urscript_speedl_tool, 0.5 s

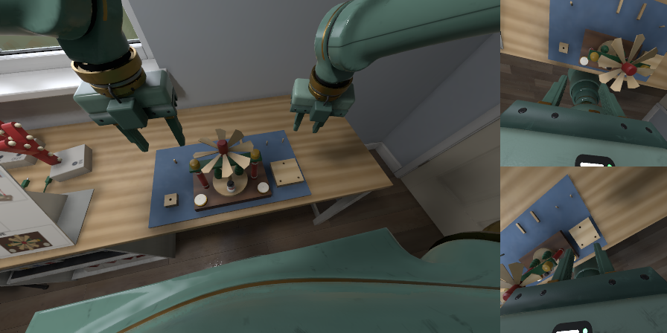R 143 309 309, 2 99 17, 99 1 -14, 38. L -171 251 210, -1 100 -1, 98 1 21, 60. Base. Camera 569, 0 85 52, 100 0 0

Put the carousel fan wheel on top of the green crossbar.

halt
